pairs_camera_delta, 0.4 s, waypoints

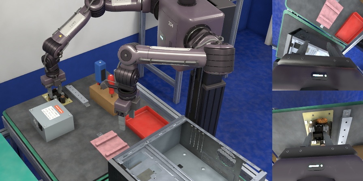R -404 18 1855, -2 79 61, 78 -37 50, 39. L -33 113 1377, -2 79 61, 44 -54 72, 66. Base. Camera 1183, 2 -79 -61

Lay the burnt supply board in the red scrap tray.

R: position x=+0 y=-7 z=-5 grip=-23 | L: position x=-14 y=+60 z=-77 rotation rx=-0.5 ry=-0.1 rz=+0.0 | base forward=+0 left=+0 turn_left=+0.0
